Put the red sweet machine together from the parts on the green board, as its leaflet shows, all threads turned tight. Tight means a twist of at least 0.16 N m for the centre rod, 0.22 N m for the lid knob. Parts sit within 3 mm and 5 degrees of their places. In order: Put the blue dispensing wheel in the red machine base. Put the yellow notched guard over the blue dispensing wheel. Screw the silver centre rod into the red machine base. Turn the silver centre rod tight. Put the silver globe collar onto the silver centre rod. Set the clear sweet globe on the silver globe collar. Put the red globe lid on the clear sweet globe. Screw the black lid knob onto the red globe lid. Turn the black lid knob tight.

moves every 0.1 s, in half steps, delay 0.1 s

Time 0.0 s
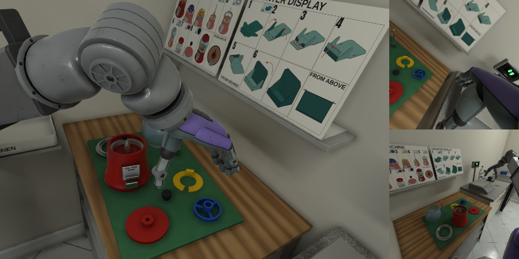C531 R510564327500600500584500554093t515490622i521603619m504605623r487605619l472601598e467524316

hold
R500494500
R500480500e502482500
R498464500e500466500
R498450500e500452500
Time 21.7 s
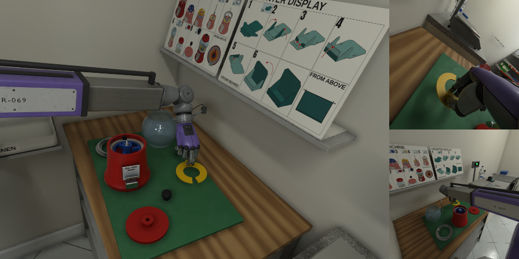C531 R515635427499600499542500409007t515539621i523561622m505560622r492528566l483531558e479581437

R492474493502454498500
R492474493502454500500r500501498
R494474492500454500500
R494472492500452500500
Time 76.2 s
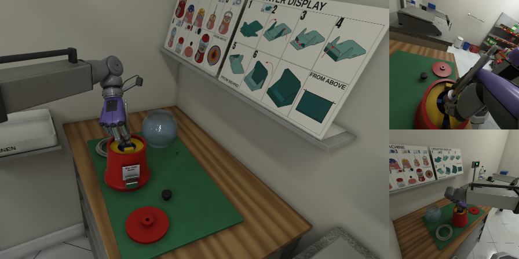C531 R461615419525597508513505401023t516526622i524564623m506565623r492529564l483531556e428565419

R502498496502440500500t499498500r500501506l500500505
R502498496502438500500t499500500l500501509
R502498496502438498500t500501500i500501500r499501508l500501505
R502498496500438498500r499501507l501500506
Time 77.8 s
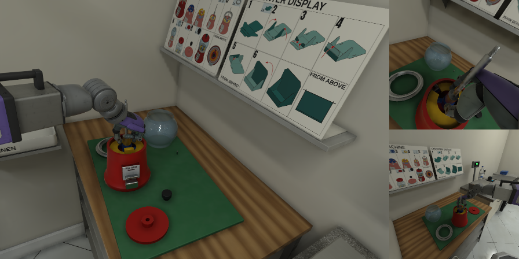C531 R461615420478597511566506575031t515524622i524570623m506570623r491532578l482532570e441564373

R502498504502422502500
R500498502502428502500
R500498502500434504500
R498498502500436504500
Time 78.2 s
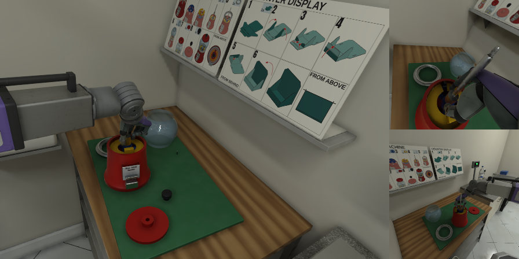C531 R461615420475597499518506598031t515524622i524570623m506570623r491532578l482532570e455564377

R498498502500440502500
R500496502500448502500
R500496500500462502500
R500498500500480502500
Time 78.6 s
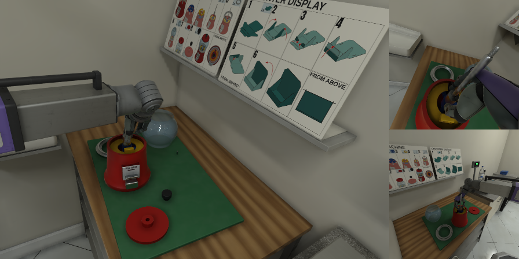C531 R461615420477597489479506598031t515524622i524570623m506570623r491532578l482532570e464564383

hold
hold
Rt500502500i500498500m500498500
Rt500506500i500494500m500495500
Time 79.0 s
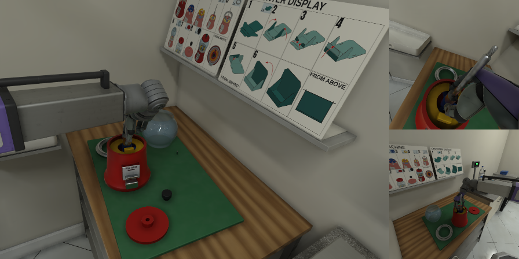C531 R461615420477596487474506596030t515524622i524570623m506570623r491532578l482532570e465565384

Ri500494500m500495500
Rt500505500i500493500m500495500
Rt500500499i500494499m500495500
Ri500494499m500495500
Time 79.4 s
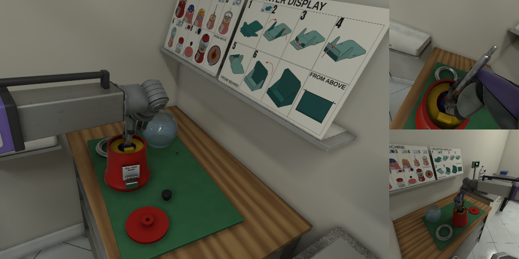C531 R461615420476596487474506596021t515528623i524563623m506564623r491532578l482532570e465565384

Ri500499500m500494500
Rt500508499i499498500m500498499
Rt501515496i499495499m500497497r500499496l501500497
Rt501516496i499494499m500496497l502499496
R500498498500502500500t501513496r500499496
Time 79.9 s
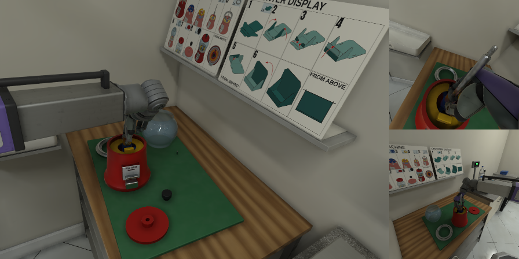C531 R461615420476596487474506596018t515529622i524562623m506562623r491531577l482532569e465565384

R500498498500516500500r500499496l502499496
R500498496500534500500r500499496l501499496
R500498496500550500500t502512496r500499496l501499496
R500498496500558498500r500499496l501499496
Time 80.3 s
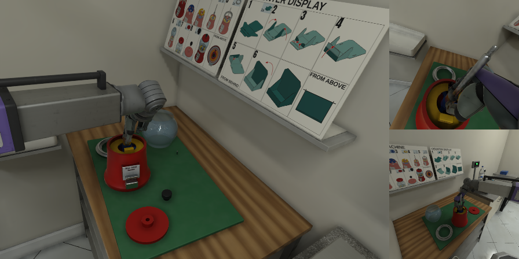C531 R461615420475596491489506599018t514529622i524562623m506562623r491530573l483530563e461565380

R500498494502562498500t503514496i498493499m499494498r500499496l501500497
R500498494502566498500t504516495i498492498m499493497r500499496
R500498494500570500500t504517495i498491498m500492497r500499496l500501498
R500498494500576500500m500492497r500500496
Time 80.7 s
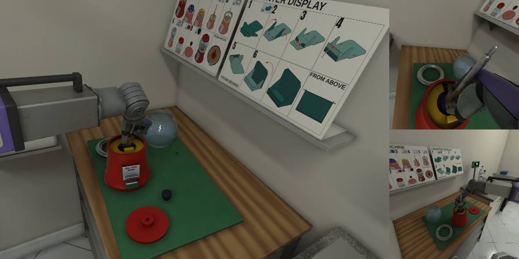C531 R461615420474596503534506594018t515529622i524562623m506562622r492529569l484530559e449564373

R498498494500588498500r500500496l500501498
R496498492500598498500t503517494r500500496
R496498492500606498500
R494500494500610498500
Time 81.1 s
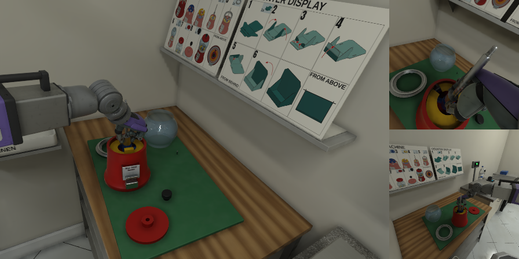C531 R461615420480596518583507556017t515530622i524562623m506562623r492529565l483531556e431564374

R494498496498612498500
R494498496498612498500
R494498498498604498500
R494498498498594498500
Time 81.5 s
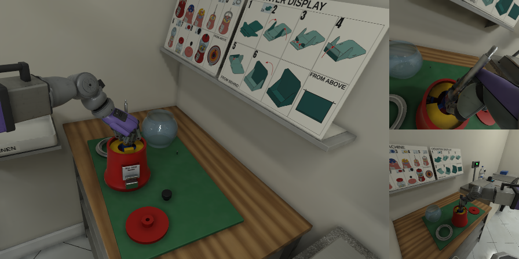C531 R461615419499596527598507481017t515530622i524562623m506562623r492528565l483531556e420564388

R496498498498582498500
R496498498498574498500
R496498500498568500500
R498498500498566502500
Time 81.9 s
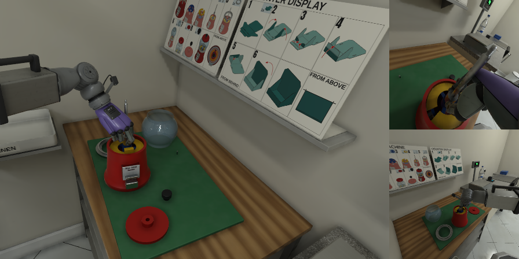C531 R461615419514596523573506432017t515529622i524562623m506561622r492528565l483531556e420565403

R498498500498564500500
R496498500498562500500
R496498500500562500500
R498498500500562502500
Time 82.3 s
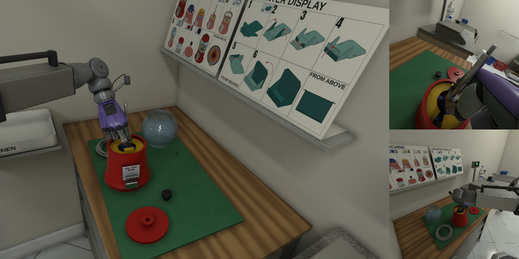C531 R461615419523596514536505407017t515529622i524562623m506561622r492528565l483531556e425565416

R498498502500558502500
R498498500498550502500
R500498500498532500500
Rt503515495i499492498m500495498r500500498
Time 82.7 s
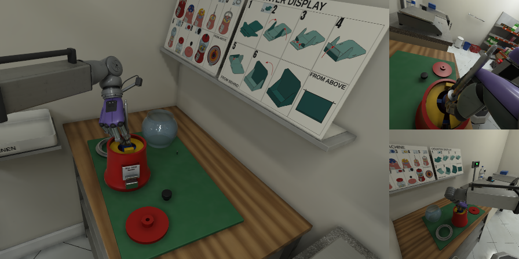C531 R460615419526596505499505400017t515529622i524562623m506561622r492528565l483531556e432565423

Rt502512497i499494499m500496499
hold
Rm500496498
hold
hold
R502500498
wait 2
R502500498502498500500t501507498i500496499m500498499r500500499
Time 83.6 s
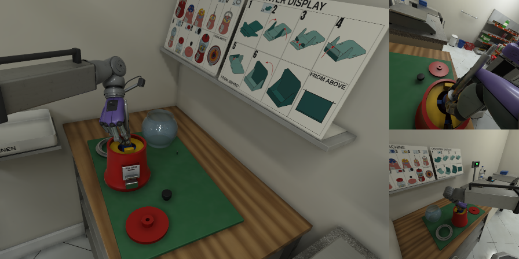C531 R460615419526596504496505400018t515529622i524562623m506562622r492528564l483531556e433565423

R502500496502494500500t500501500i500499500m500499500r500500499
R502500496500492500500t500499500i500501500m500501500r499500500
R502500498500490500500r499500500
R502498498500478500500t500500499i500501500m500502500r500500499
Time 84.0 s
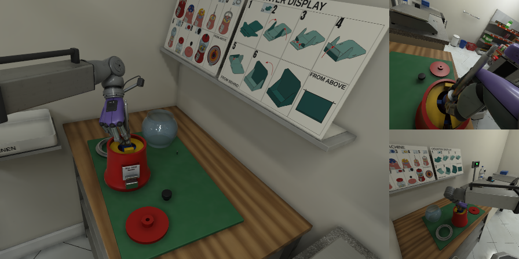C531 R461615419526596505500505400020t515527622i524563623m506562622r492528565l483531556e432565422

R502498496500462500500t500499500i500501500r500500499
R502498494500448500500t500495500i500505500m500505500
R500498496500442500500i500507500m500508500r500500503l500500506
R500498496500438500500t500497500r500502509l500499507
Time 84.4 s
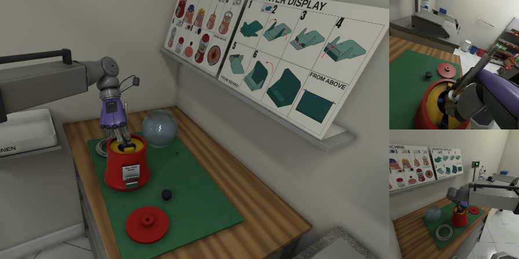C531 R461615419523597512528505404026t515525622i524566623m506566623r492528565l483531556e425565415

R502498496500438500500t500501500m500503500l500500507
R502498496500438500500r500501505l500501508
R502498496502438500500r499501505l499502507
R504498496502434500500r499501503l499501506
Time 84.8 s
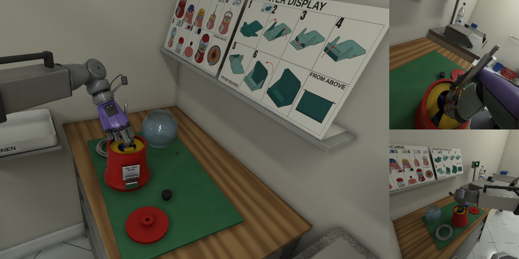C531 R461615419515597520566505425031t515524622i524571623m506570622r492530574l483531566e420565404

R504498496502430500500r500501502l500501502
R504498496502422500500r500501501l500501502
R504498496502414500500
R504498498502404500500
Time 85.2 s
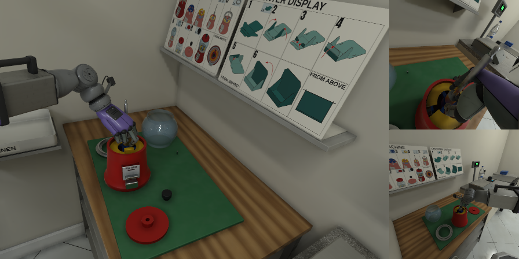C531 R461615419503597525595506468031t515525622i524571623m506571623r491531578l482532569e420565388

R504498500502396500500
R506498500502392500500
R506498502502390500500
R506498502502394502500
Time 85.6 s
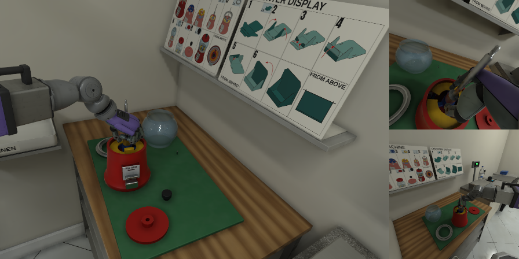C531 R461615419485597520592506539031t515525622i524571623m506571623r491532578l482533570e431564375

R504496504502398502500
R502496504504406502500
R502498504504418502500
R500498502502426504500
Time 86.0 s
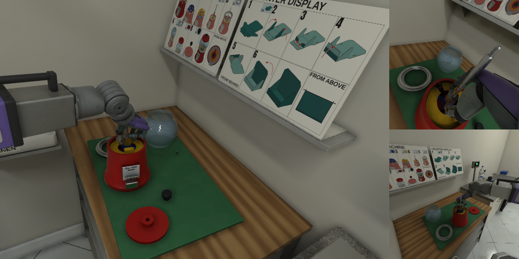C531 R462615420476597506546506589031t515525622i524571623m506571623r491532578l482533570e448565374

R500498502500432504500
R498498502500436502500
R498498502500440502500
R498498502500446502500
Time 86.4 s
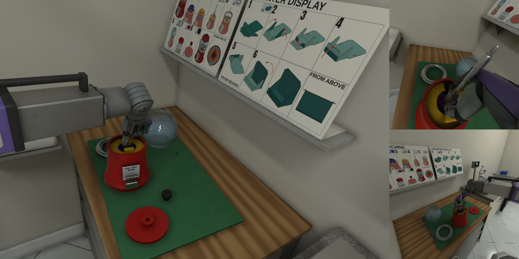C531 R461615420475597494501506600031t515525622i524571623m506571623r491532578l482533570e460565379

R500496500500454502500
R500496500500472502500
hold
hold
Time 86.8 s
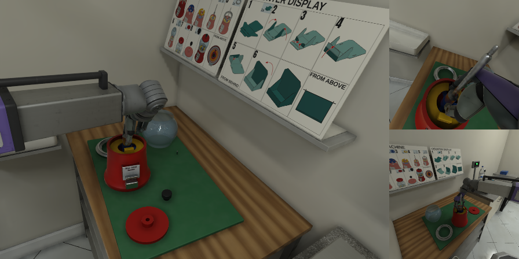C531 R461615420477597488474506596031t515525622i524571623m506571623r491532578l482533570e465565384

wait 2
Rt500503500i500498500m500499500
Rt500506500i500494500m500496501
Rm500496500
Rt500505500i500494500m500495500
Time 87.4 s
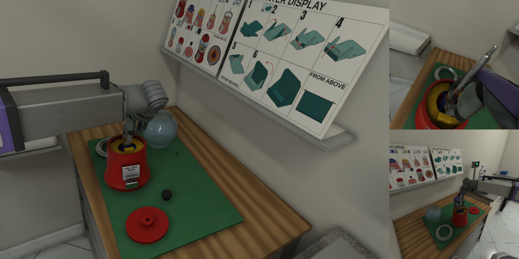C531 R461615420477596488474506597025t515528622i524567623m506569623r491532578l482533570e465565384

Rt500500499i500494499m500494499
Ri500494499m500495500
Ri500499500m500496500
Rt501507499i499499500m500500499
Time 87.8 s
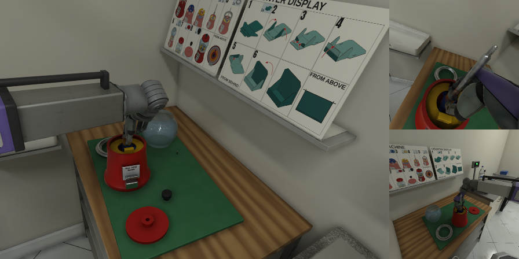C531 R461615420477596488475506597021t515527622i524562623m506563623r491532578l482533570e465565384

Rt502514496i499496499m500498498r500499496l501499498
Rt502515496i499495499m500497498l502499496
R500498498500502500500t501513496i499494498m500495498r500499496
R500498498500518500500i499494499r500499496l502500496
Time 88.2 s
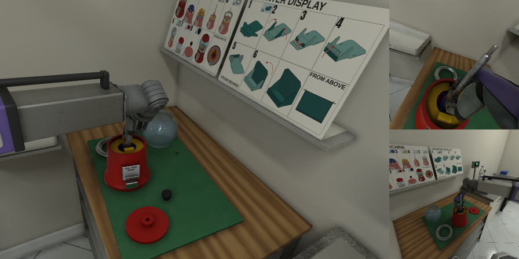C531 R461615420477596488475506597018t515530622i524563623m506564622r491531575l483532567e465565384

R500498496500536500500r500499496l501499496
R500498496500550500500r500499496l501499496
R502498496500558500500r500499496l501499496
R502498496500562500500t503513496i498493498r500499496l501500496
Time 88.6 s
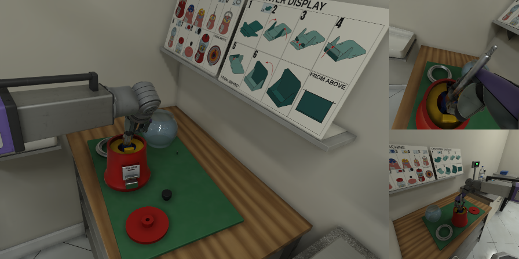C531 R461615420473596495507507600018t514530622i524563623m506563622r492530571l483530561e458565378

R500498494500566498500t504515495m499494498r500499496
R500498494500570498500t504517495i498491498m499493498r500499496l500500498
R500498494500576498500r500500496l500500498
R500500494500588498500m500494498r500500496
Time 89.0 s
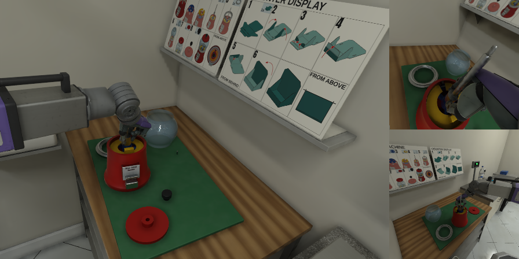C531 R462615420475596508553507584017t515530622i524563623m506562622r492529567l483530558e444564373

R498500494500598498500t502516494
R496500494500606498500
R494500494500610498500
R494500494500612498500
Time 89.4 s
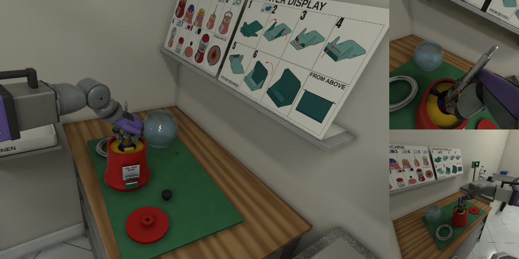C531 R461615419487596523596506528017t514530622i524563623m506562622r492529565l483531556e427564377

R494500496500612498500
R496500496498604498500
R496500496498594500500
R496500498498582500500
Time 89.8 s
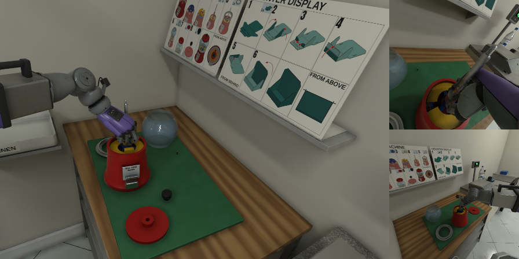C531 R461615419506596526590506457017t514530622i524562623m506562622r492529565l483531556e419565393

R496500498498574500500
R498498498498568500500
R498498498498564502500
R498500500498562502500
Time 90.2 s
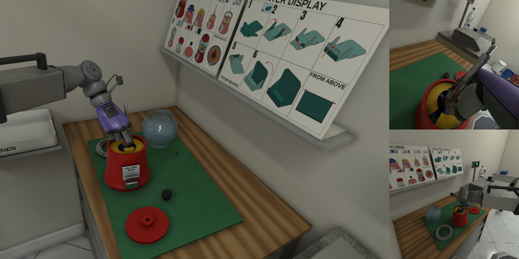C531 R461615419518596520559506420017t514530622i524562623m506562622r492529565l483531556e421565407

R496500500498562502500
R496500500500564500500
R498500500500562500500
R498498500500558502500
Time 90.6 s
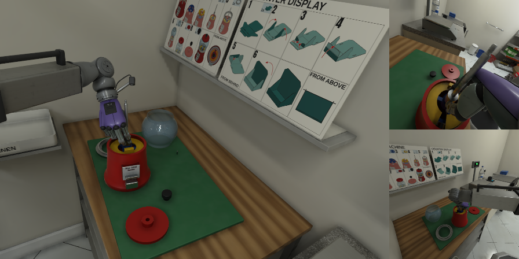C531 R460615419525596510519506402017t514530622i524562623m506562622r492529565l483531556e427565418

R498498500498548502500
R500498498498530502500
hold
Rt503514496i498493498m500497499r500500498
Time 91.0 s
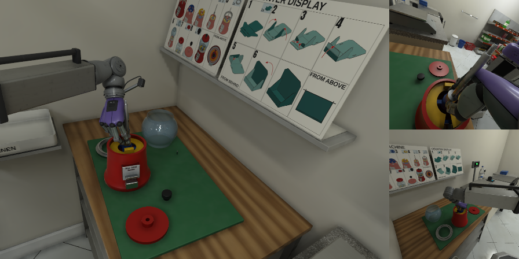C531 R460615419526597504496505400017t514530622i524562623m506562622r492529565l483531556e433565423

Rt503516495i498492498
Rt503517495m500496499
R500498498502498500500t502509498i499495499m500498499r500500499
R500500496502496500500t499500500i500499500m500500499r500500501
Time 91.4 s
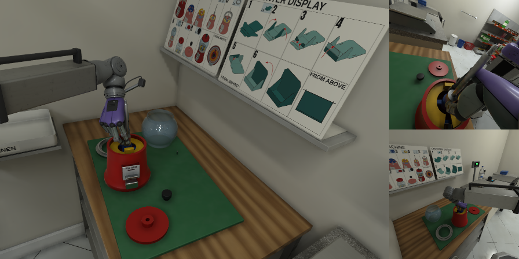C531 R460615420526597504496505400018t514530622i524563623m506562622r492528565l483531556e433565423

R500500496500492500500t500499500i501500500m500501500
R500498496500492500500t500499500i500501500
R500498498500484500500m500501500r500500499
R500498496500468500500t500499499i499501500m500502500r500500499
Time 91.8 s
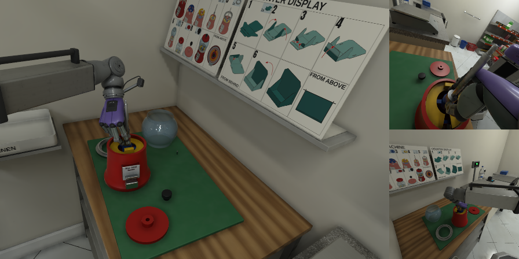C531 R460615419525597506503505400021t515527622i524564623m506563622r492528566l483530557e431565422

R502498496500452500500t500496499i500506500m500506500r499500500
R502498496500444500500t500495500i500508500m500508501r500500503l500500506
R502498496500440498500t500496500i500506500m500505501r499502506l500499507
R500498496502438498500t501500500i500502499r500502506l499501509
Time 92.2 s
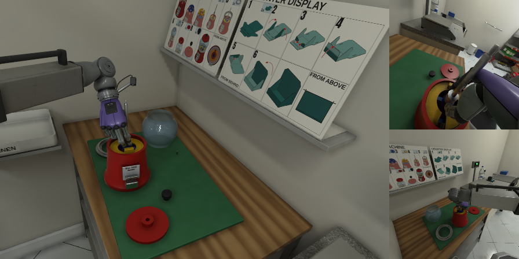C531 R461615419521597514539505408032t514523622i524571623m506570623r492529569l483530561e424565414

R500498496502436500500r500502505l500501505
R502498496500436500500r500501503l500501503
R504498496500434500500m501500500r499501503l500501502
R504498496502430500500r499501503l500501502
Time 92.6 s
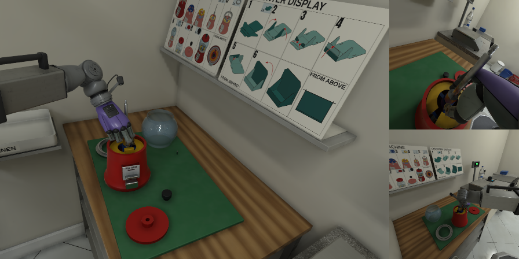C531 R461615419513597522575505434031t515524622i524571623m506570623r492531575l482531566e419565402

R504498496502424500500l500501502
R504498498502416500500r500500502l500501502
R504498500502404500500l500501504
R504498500502394500500l500501502
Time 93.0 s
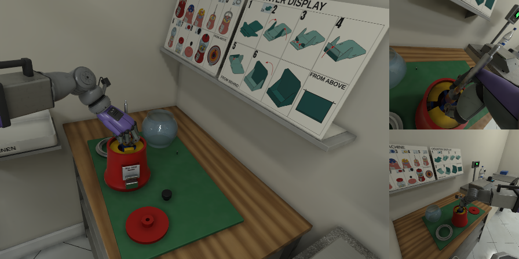C531 R461616420497597525599506487031t515524622i524571623m507570623r491531578l482532569e420565386

R504498500502388500500l500500502
R504498500502388502500
R506496502504394502500
R506496504504408502500
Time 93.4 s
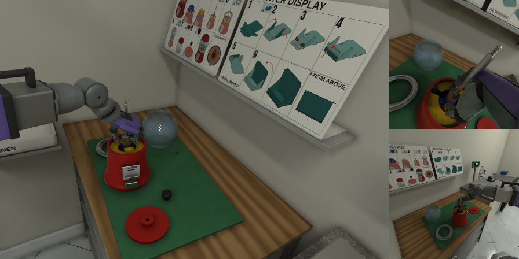C531 R461616420480597516580507560031t515524622i524571623m507570623r491531579l482532570e434565374

R502496504504436500500
R500496502502468500500
hold
R500498498
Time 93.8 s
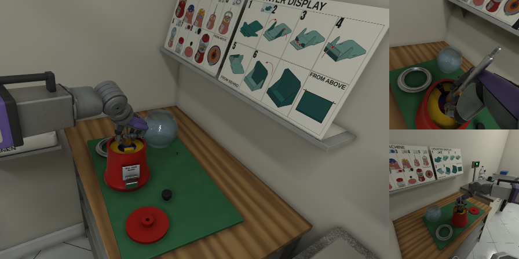C531 R461615420476597510559506581031t515524622i524571623m507570623r491531579l482532570e441564373

hold
Rt500501500m500498500
Rt500504500i500497500m500495500
hold
Rt500504500m500495500
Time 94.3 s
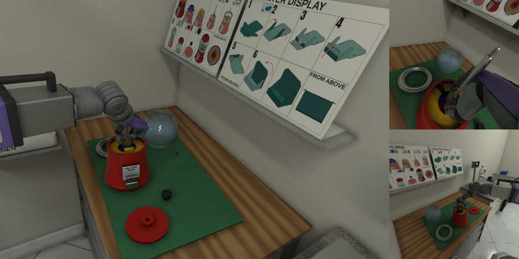C531 R461615420476597510559506580025t515527622i524569623m507566623r491531579l482532570e441565373

Rt500503500i500497500m500495500
Rt500503501m500499500
Rt500499500i500497500
Ri500497500
Ri500497500
